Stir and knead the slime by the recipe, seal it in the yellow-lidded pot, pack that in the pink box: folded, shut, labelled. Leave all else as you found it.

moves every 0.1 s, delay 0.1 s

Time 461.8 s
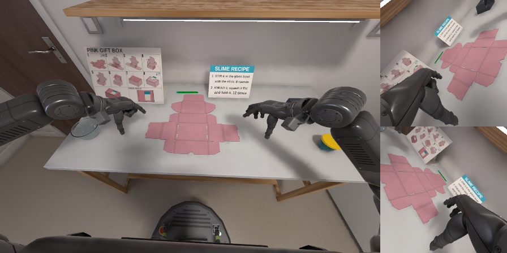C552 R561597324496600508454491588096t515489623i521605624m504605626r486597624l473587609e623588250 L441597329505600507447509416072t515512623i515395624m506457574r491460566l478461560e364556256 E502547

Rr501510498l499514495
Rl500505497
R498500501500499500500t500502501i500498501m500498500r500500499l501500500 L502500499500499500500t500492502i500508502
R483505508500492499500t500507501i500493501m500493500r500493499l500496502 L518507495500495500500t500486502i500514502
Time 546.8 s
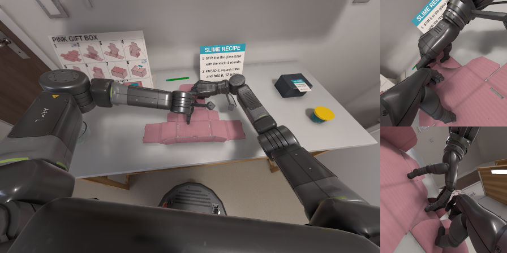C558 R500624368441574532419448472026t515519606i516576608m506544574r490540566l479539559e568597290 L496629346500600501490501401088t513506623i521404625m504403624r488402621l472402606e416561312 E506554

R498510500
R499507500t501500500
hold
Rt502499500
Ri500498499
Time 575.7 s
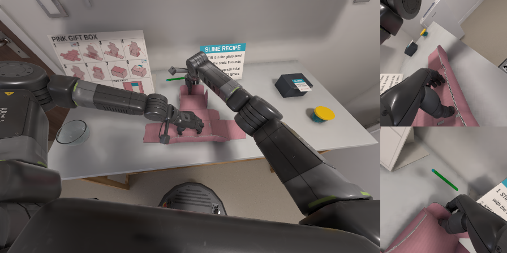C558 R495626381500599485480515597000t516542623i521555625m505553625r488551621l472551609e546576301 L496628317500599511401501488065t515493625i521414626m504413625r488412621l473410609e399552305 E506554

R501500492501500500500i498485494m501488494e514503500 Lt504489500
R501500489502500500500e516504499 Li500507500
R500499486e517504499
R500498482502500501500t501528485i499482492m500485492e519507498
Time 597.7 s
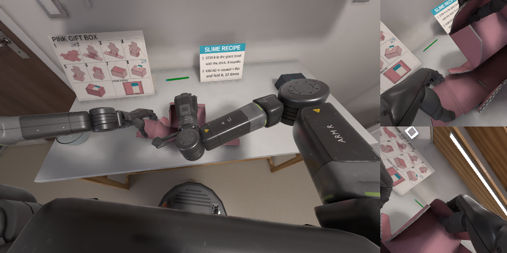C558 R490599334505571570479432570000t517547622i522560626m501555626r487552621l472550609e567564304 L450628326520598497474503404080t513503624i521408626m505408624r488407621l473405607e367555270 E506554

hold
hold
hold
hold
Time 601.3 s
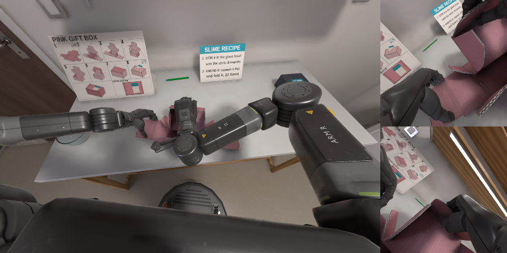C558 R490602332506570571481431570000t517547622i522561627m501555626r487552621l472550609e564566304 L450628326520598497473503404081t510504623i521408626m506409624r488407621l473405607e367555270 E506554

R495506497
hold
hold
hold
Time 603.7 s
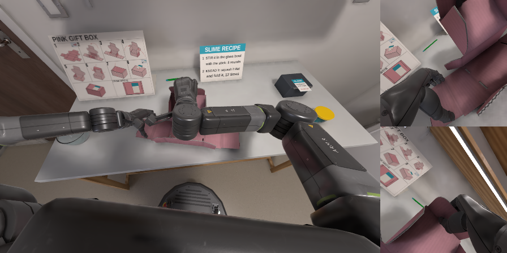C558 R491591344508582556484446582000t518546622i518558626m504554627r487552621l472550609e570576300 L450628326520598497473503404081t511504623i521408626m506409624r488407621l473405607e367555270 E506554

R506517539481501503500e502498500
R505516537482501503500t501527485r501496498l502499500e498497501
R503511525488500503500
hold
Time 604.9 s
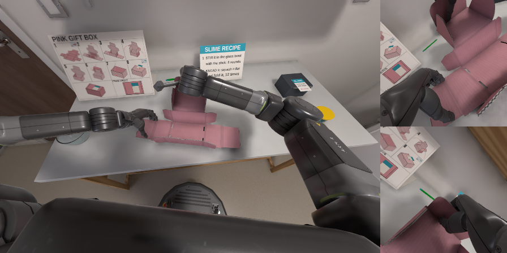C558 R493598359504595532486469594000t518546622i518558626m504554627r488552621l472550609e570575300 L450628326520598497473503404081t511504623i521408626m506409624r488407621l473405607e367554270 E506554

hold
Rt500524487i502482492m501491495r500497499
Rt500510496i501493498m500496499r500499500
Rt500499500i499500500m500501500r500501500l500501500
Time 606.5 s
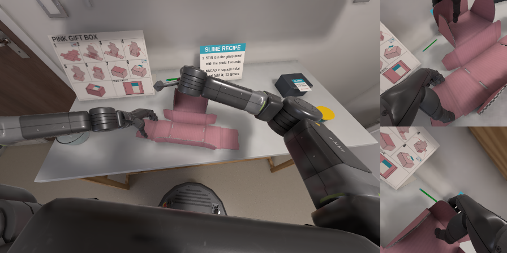C558 R493598360504595532487469594045t515517624i521577625m504577625r487578622l473579610e569575300 L450628326520598497473503404081t511504623i521408626m506409624r488407621l473405607e368554270 E506554

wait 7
R501499501
R500489498
R499475495500499500500
R498466492
R500466491500499500500
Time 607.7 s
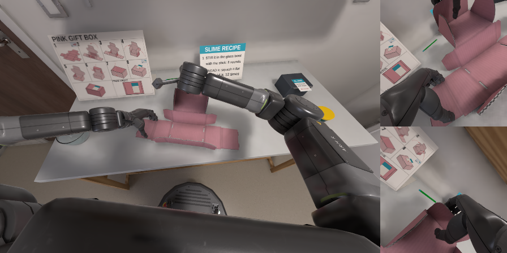C558 R493591358504595532486469594045t515517624i521577625m504577625r487578622l473579610e569572302 L450628326520598497473503404081t511504623i521408626m506409624r488407621l473405607e367554270 E506554

R506469490499498500500e506483503
R514473489498497500500e515485500
R527480486496495501500e528491494
R539486482493492502500e541497488
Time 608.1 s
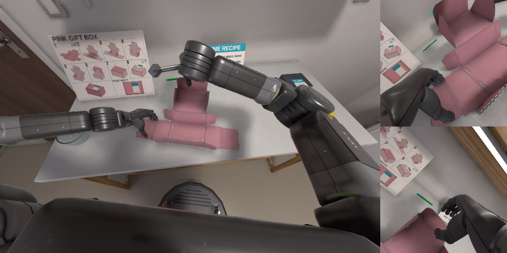C558 R496579353503595531483470594045t515517624i521577625m504577625r487578622l473579610e575566301 L450628326520598497473503404081t511504623i521408626m506409624r488407621l473405607e368554270 E506554

R547491481491491503500e550502481
R549496481490491503500e550503477
R547504482491488501500
R544515484491484499500
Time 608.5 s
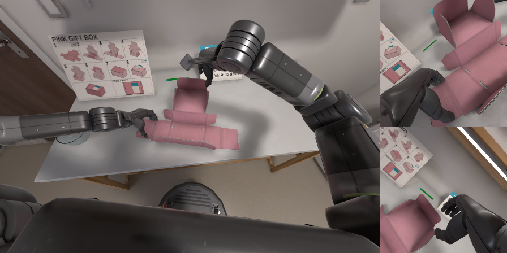C558 R514575344496598520472480594045t515517624i521577625m504577625r487578622l473579610e595567292 L450628326520598497473503404081t511504623i521408626m505409624r488407621l473405607e367554270 E506554

R540527487491481497500
R536535489491479496500
R534540490491478495500
R533540490492478496500
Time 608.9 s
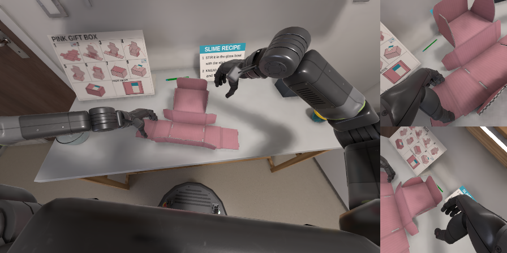C558 R531587337497600507446493584045t515517624i521577625m504577625r487578622l473579610e610572278 L450628326520598497473503404081t511504623i521408626m505409624r488407621l473405607e367554270 E506554

R523527494494484497500
R510512498
hold
hold
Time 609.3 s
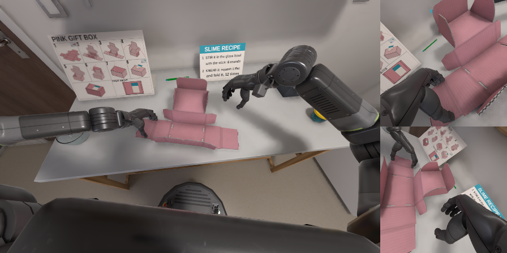C558 R539596334500600500431500573045t515517624i521577625m504577625r487578622l473579610e614574273 L450628326520598497473503404081t511504623i521408626m505409624r488407621l473405607e367554270 E506554

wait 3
R499500502
hold
R499500502
hold
hold
L498504498
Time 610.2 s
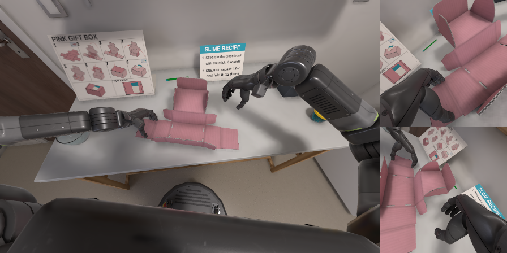C558 R538596334500600500432500573045t515517624i521577625m504577625r487578622l473579610e614574273 L450628326520598497473503404081t511504623i521408626m505409624r488407621l473405607e367554270 E506554

L498492498500499499500
L499480502501502500500
L500469505502508503500t501500500i500499499e498487496
L500464508503517507500i500499500e499484499
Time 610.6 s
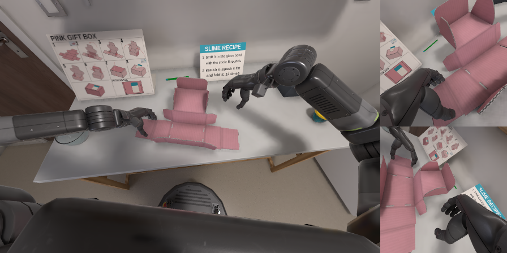C559 R538596334500600500432500573045t515517624i521577625m504577625r487578622l473579610e614573272 L449622325519598497471503404077t515499624i521408626m504407625r488407621l473405607e367552266 E506554

L499462511504524510500e500482502
L499462513505528511500
L499464513505528511500
L499477508503518507500
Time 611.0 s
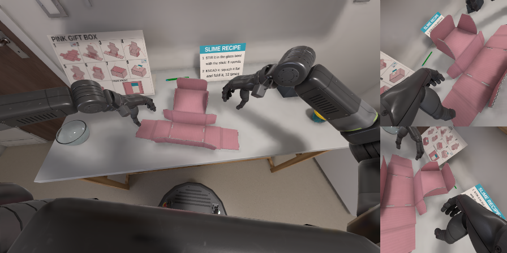C559 R538596334500600500432500573045t515517624i521577625m504577625r487578622l473579610e614574273 L448607330505600499440502420078t515500624i521406626m504407625r488407621l473405607e367545268 E506554

hold
L500499499
hold
hold
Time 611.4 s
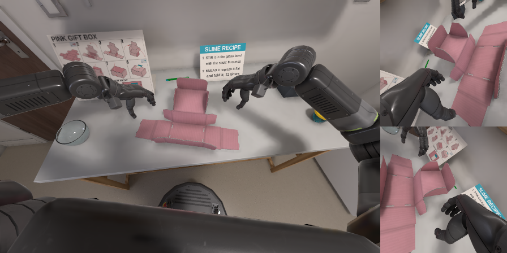C559 R538596334500600500432500573045t515517624i521577625m504577625r487578622l473579610e614574273 L448603332500600500432500427078t515500624i521406626m504407625r488407621l473405607e368545269 E506554

B492505498
B480514496
B467523493
B459528491
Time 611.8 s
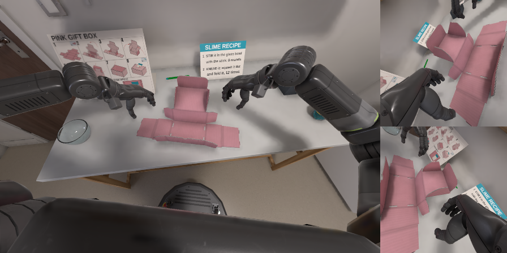C559 R538597333500600499432500573045t515517624i521577625m504577625r487578622l473579610e613573270 L447603330500600500432500427078t515500624i521406626m504407625r488407621l473405607e366544266 E506554

B455531491
B458529491
B465524493
B478515495
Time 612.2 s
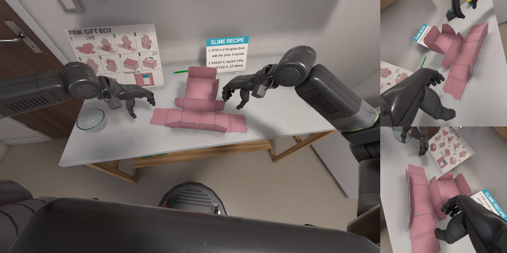C558 R539596334501600500432500573045t515517624i521577625m504577625r487578622l473579610e615574274 L448603332501600501432501427078t515500624i521407626m504407625r488407621l473405607e369545271 E506554

hold
hold
hold
hold
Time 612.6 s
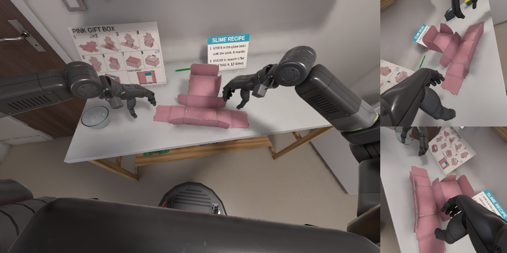C559 R539597334500600499432500573045t515517624i521577625m504577625r487578622l473579610e614574272 L448604332500600500432500427078t515500624i521407626m504407625r488407621l473405607e367544269 E506554

hold
hold
hold
hold
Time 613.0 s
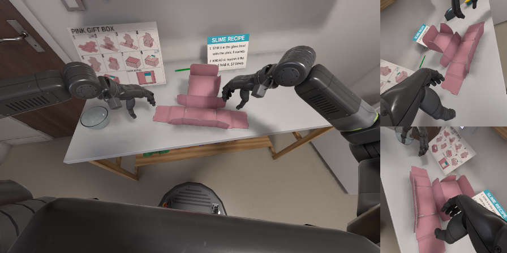C558 R538596334500600500432500573045t515517624i521577625m504577625r487578622l473579610e614574273 L448604332500600501432501427078t515500624i521407626m504407625r488407621l473405607e368545269 E506554

hold
hold
hold
E493492
E481480
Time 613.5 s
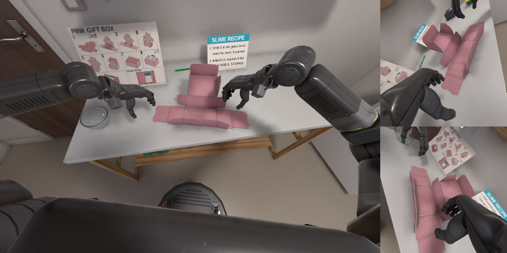C558 R538597334500600500431500573045t515517624i521577625m504577625r487578622l473579610e614574273 L447604331500600500432500426078t515500624i521407626m504407625r488407621l473405607e368545268 E506553

E474472
E478477
hold
hold
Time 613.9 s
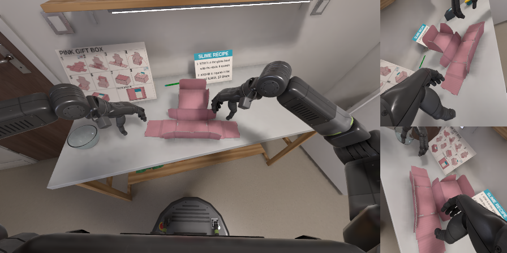C553 R529599336500600500425500567045t515517624i521577625m504577625r487578622l473579610e610576281 L439606326500600500439500421078t515500624i521407626m504407625r488407621l473405607e365547256 E501548

hold
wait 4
Lt517490502i501491498m500496500r500499500
Lt544468496i502479493m500483500r499491499l499497499
Lt556442479i504460480m500461493r498477496l496493497
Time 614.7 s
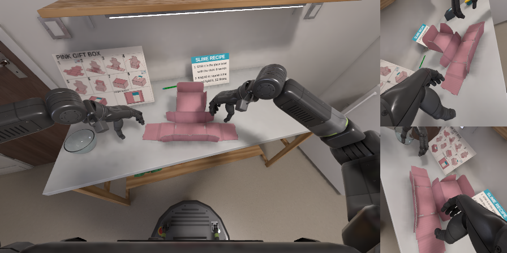C552 R528599336500600500425500566045t515517624i521577625m504577625r487578622l473579610e609576283 L438606325500600500440500420077t524496626i521402625m504405625r488406621l473405607e364547254 E500548

Lt539424460i505461476m500454485r496460485l491482489
Lt499423453i503475482m501463482r496465483l489476481
Lt485450466i502490491r497474482l492482485
Lt481475484i501496496m500490491r499492494
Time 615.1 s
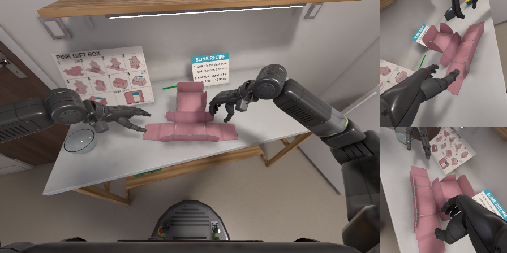C552 R528599336500600500425500566045t515517624i521577625m504577625r487578622l473579610e609576283 L438606325500600500440500420036t571409581i526361602m504355610r484365607l463385595e364547254 E500548

Lt491496499i501502502m500503503r500500501l498496496
Lt495507510i502509508m500550520r501525516l500506504
Lt490515517i502521517m501599500r504578510l506544516
Lt482521517i502526517m501598459r507599470l515578495
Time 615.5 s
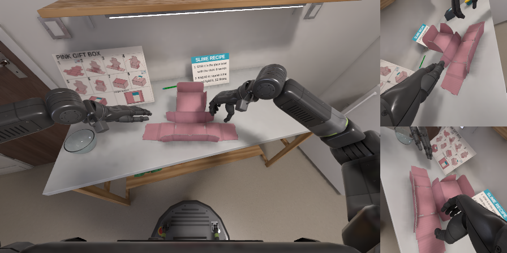C552 R528599336500600500425500566045t515517624i521577625m504577625r487578622l473579610e609576283 L438606325500600500440500420014t555401580i528365605m505379623r484374613l461384593e364547254 E500548

Lt480515510i501520512m500559442r506574444l516573461
Lt484508504i500512506l517537449
Lt492504502i500505502l507504469
Lt498502500m500500493r500500495l499500490
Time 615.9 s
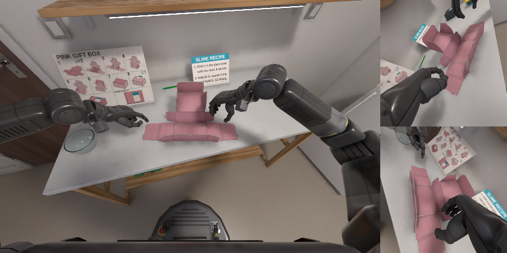C552 R528599336500600500425500566045t515517624i521577625m504577625r487578622l473579610e609576283 L438606325500600500440500420000t534418594i529388620m505460570r490464565l479463560e364547254 E500548

R499500499500498500500t500503500i500497500m500497500r500497500l500499500 L500500502t500503500m500499495r500499495l500500497
R490503501500489500500t500505500i500495500m500495500r500495500l500497500 L498504519500502500500t501503500
R479508502500478500500 L496508537500504500500r500499496
R473511504500473500500t500508499i500496499m500499499l500496500 L495511548500506500500t500501501
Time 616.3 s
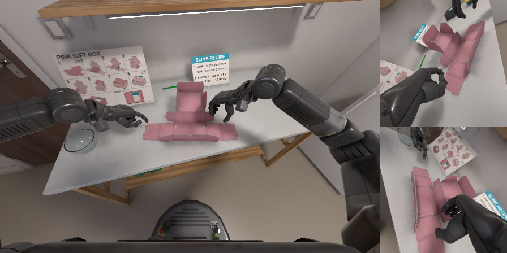C552 R525600337500600500418500558039t515520624i521574625m504574625r487574622l473577610e606577286 L437607330500600500438500421000t533421594i529390621m505460564r490463560l478463555e366547260 E500548

R473512504500472500500t500500501i500499500m500499500l500500499 L495511549500506500500
R477513503500472500500t500505500i500496500m500498500l500498500 L495510548500505500500e519502534
R480515502500473501500t501512498i500492499m500495500 L495509544501505500500e519504531
R483525501501482501500t500499500i500501500m500499500 L497505527e513504520
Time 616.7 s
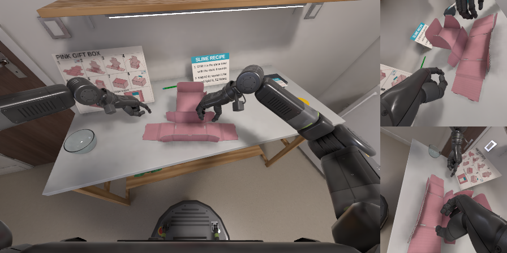C553 R514605338501600499402501521031t515524624i521570625m504572625r487573622l473575609e596580292 L435612350500600499432499427000t533422595i529390621m505460564r490463559l478463555e374548273 E500548

R485536500501492500500m500501500 L499501509e505501507
R490545499
R494545499500499500500 L501498498
R499531499t500498500
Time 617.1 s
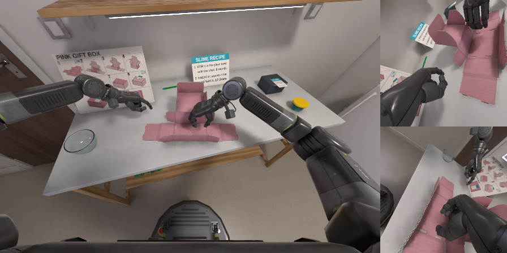C552 R509622338501600500400501509034t515523624i521572625m504572625r487573622l473574610e591588291 L434614355500600500431501428000t533422595i529390621m505460564r490463559l478463555e375548275 E500548

hold
hold
hold
hold
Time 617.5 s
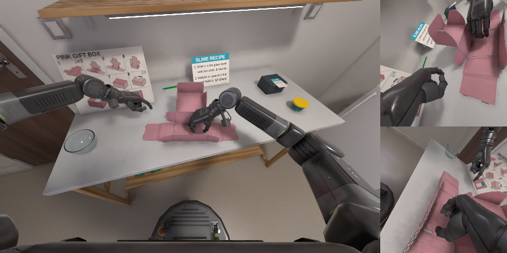C552 R508627338501600500400501508035t515522624i521572625m504572625r487573622l473574610e591589290 L434614355500600500431501428000t533422595i529390621m505460564r490463559l478463555e375548275 E500548

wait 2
R501498497 L500498499
hold
R501498498
hold
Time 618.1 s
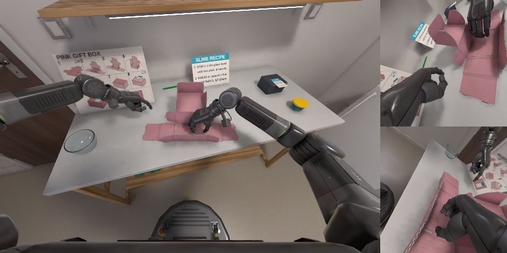C552 R508627338501600500400501508035t515522624i521572625m504572625r487573622l473574610e591589290 L434613355500600500431501428000t533422595i529390621m505460564r490463559l478463555e375548275 E500548

hold
R501504499 L513515504
R501508500 L525529509
R501511500 L531533509499500501500
R500511500501501501500 L531526507500498501500
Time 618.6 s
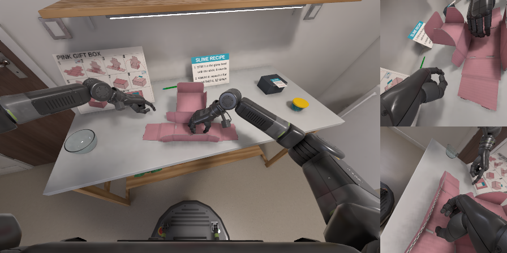C552 R509629338501600500400501508035t515522624i521572625m504572625r487573622l473574610e591590290 L440621358500600500431500428000t533422595i529390621m505460564r490463559l478463555e380551282 E500548

R500511500 L530517502501496500500
R501512499 L526509498501495500500e514496514
R501513499 L517503497500496500500
Rt500503500i500499500
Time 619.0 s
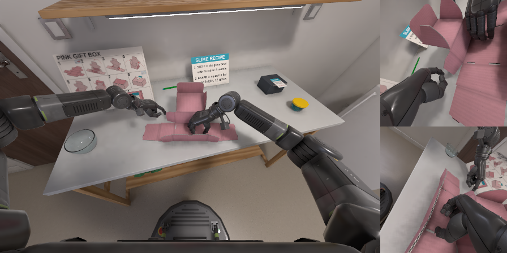C552 R508630339500600501400500509036t515520624i521571625m504572625r487573622l473574610e590591290 L451628359500600500434500424000t533422595i529390621m505460564r490463559l478463555e386551289 E500548

Rt500508499i500497500m500499500
Rt500513498i500495499m500497499
Rt500515497i500494499
Ri500495499
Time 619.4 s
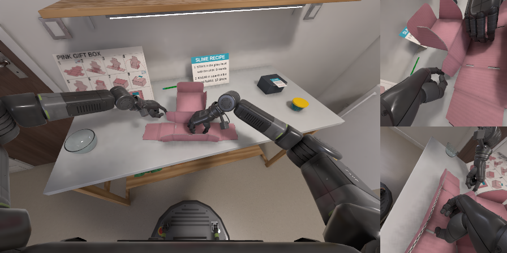C552 R508630339500600501400500509036t516520624i521571625m504571625r487573622l473574610e590591290 L452628359500600500435500424000t533422595i529390621m505460564r490463559l478463555e386551288 E500548

Rt500513498 L500500502
Rt500510499i500498500
Rt500504500i500500501m500501501
Rt500502501i500501501
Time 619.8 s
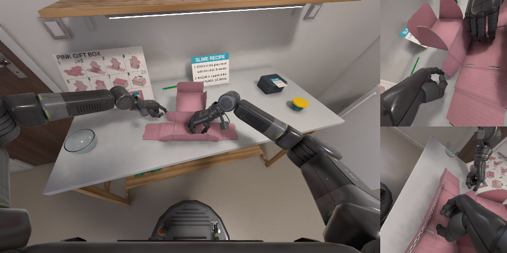C552 R508630339500600501400500509026t516527623i521567624m504569625r487573622l473574610e590591290 L452628359500600500435500424000t533422595i529390621m505460564r490463559l478463555e386551289 E500548

Rt500500501i500502501
Rt500499501i500503501m500502501
Rt500498501 L503502496500501500500
R501514499t500497501i500504501 L509506486500502500500
R501515499499500499500 L509506481500503500500
Rt499497501 L502501482i500501501
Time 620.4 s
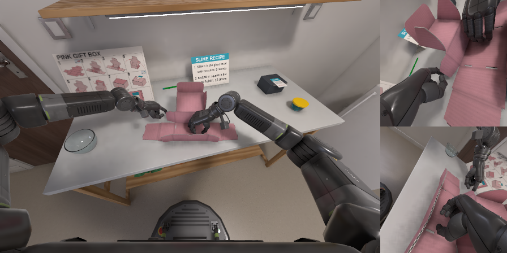C552 R508630339500600501400500509027t516526623i521567624m504569625r487573622l473574610e590591290 L454630355500600500434500425000t533422595i529390621m505460564r490463559l478463555e385552288 E500548

R502515498t499497501 L497497485
L496496484500500500500i500501501
Rt499497501 L499496483
L502497481
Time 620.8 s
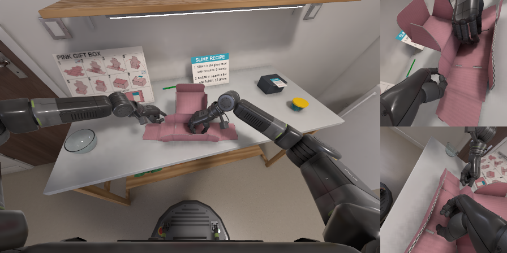C552 R508630340500600501400500509027t516526623i521567624m504569625r487573622l473574610e590591290 L453629349500600500433500426000t533422595i529391622m505460564r490463559l478463555e382551285 E500548

L506498480
Rm500503501 L510498481e496497496
L516497483i501500500
L523496486
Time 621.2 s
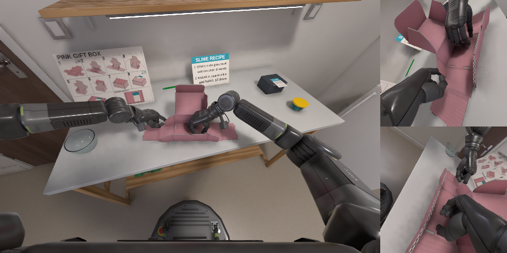C552 R508630339500600501400500509027t515526623i521566624m504569624r487573622l473574610e590591290 L456628340500600500433500425000t533422595i528391622m505460564r490463559l478463555e380550282 E500548

L526496492i502499499
L528496499
L527497506
L523499511i502498499
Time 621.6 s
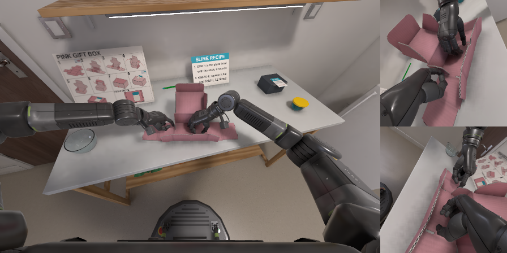C552 R508630339500600501400500509027t515526623i521566624m504569624r487573622l473574610e590591291 L465626337500600500433500426000t533422595i528392622m505460564r490463559l478463555e383551286 E500548

L519501515
L516502518i501498499
L510503515e513499510
L505502508
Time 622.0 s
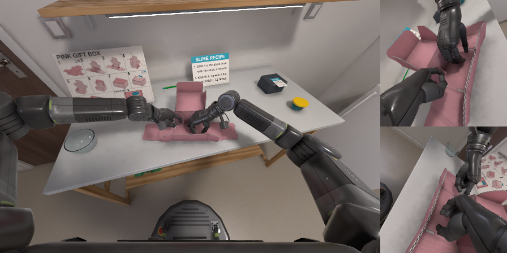C552 R508630339500600501400500509027t515526623i521567624m504569625r487573622l473574610e590591290 L473626343500600500433500426000t533422595i529392621m505460564r490463559l478463555e390552292 E500548

hold
hold
Li499499500
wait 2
Li499498500
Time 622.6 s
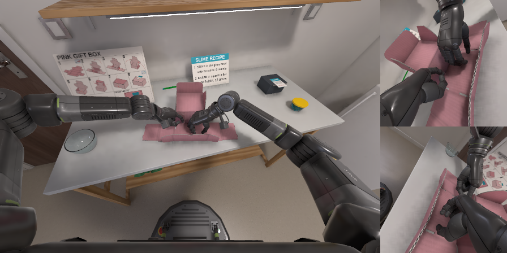C552 R507630340500600501400500509027t515526623i521567624m504569625r487573622l473574610e590591291 L474627345500600500433500426000t533422595i529391621m505460564r490463559l478463555e392552294 E500548

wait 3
Li499497499
Li499496498
hold
Li498497498
hold
hold
L492497492500499500500
L484495482500498500500i499498500
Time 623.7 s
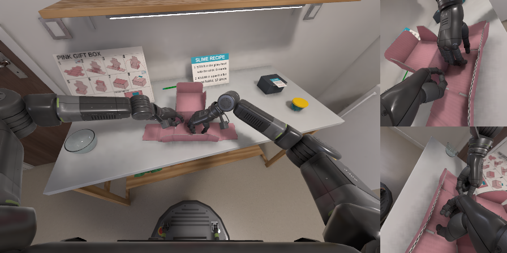C552 R507630340500600501400500509027t515526623i521567624m504569625r487573622l473574610e590591291 L474627344500600500433500426000t533422595i529390621m505460564r490463559l478463555e391552293 E500548

L477495481
L476498487
L476501495i501502501
L478502500
